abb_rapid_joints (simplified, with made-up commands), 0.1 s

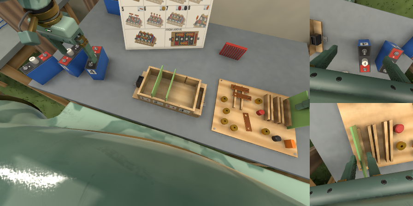R joints 68 73 -69 95 112 -100 52, 445 -457 72, 0 0 -100, 0 100 0, 25. L joints 54 86 -42 132 131 -117 84, 330 369 174, 0 0 -100, 0 100 0, 110. Torso joints 343. Base. Head 19 68. Camera 118 19 496, 36 12 -92, 32 -95 0
T_ROB_R: MoveAbsJ [67.6,73.3,-69.5,95.4,112.0,-100.2,52.0], v10, fine, tool0;
T_ROB_R: g_MoveTo 25.1;
T_ROB_L: MoveAbsJ [53.7,86.1,-42.0,132.3,130.8,-117.3,84.5], v10, fine, tool0;
T_ROB_L: g_MoveTo 110.0;
Set_torso [343.4];
Set_base [0.0,0.0,0.0];
Set_head [18.9,67.5];

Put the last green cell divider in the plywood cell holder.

T_ROB_R: MoveAbsJ [67.6,73.4,-69.4,95.4,112.2,-100.3,51.9], v10, fine, tool0;
T_ROB_R: g_MoveTo 0.1;
Set_base [0.0,0.2,0.0];
